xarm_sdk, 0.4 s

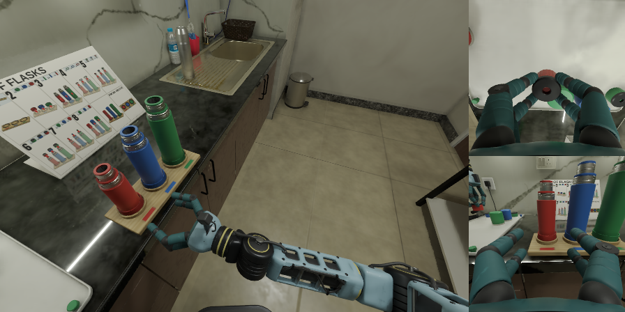R 340 153 937, 43 90 0, 90 -43 0, 69, tips 19 -42 131, 19 43 132, -19 42 131, -19 -43 132. L 157 602 974, -1 1 -100, 37 93 1, 24, tips 19 19 130, 19 -21 131, -19 -21 131, -19 20 131. Base. Camera 130 0 1367, 68 -2 -74, -3 -100 0
right.set_servo_cartesian([339.6, 153.2, 937.2, 35.1, -89.8, -150.7])
right.set_gripper_position(525)
right.move_thumb(18.6, -42.4, 131.2)
right.move_index(18.6, 42.7, 131.6)
right.move_middle(-18.6, 42.1, 131.4)
right.move_ring(-18.6, -42.7, 131.6)
left.set_servo_cartesian([157.3, 601.8, 974.3, 179.7, -0.5, 158.0])
left.set_gripper_position(182)
left.move_thumb(19.0, 19.5, 130.3)
left.move_index(18.6, -20.6, 130.7)
left.move_middle(-18.6, -21.0, 130.8)
left.move_ring(-18.6, 20.0, 130.6)
base.move(0.0, 0.0, 0.0)

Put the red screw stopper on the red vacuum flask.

right.set_servo_cartesian([339.7, 153.1, 937.2, 53.3, -89.9, -168.9])
right.set_gripper_position(524)
right.move_thumb(18.6, -42.2, 131.2)
right.move_index(18.6, 42.9, 131.6)
right.move_middle(-18.6, 43.0, 131.6)
right.move_ring(-18.6, -42.9, 131.6)
left.set_servo_cartesian([188.5, 500.0, 990.7, 180.1, -0.1, 158.0])
left.set_gripper_position(68)
left.move_thumb(18.1, 5.5, 125.3)
left.move_index(18.6, 0.9, 122.0)
left.move_middle(-18.6, 0.9, 121.8)
left.move_ring(-18.6, -1.0, 121.6)
base.move(0.0, 0.2, 0.0)
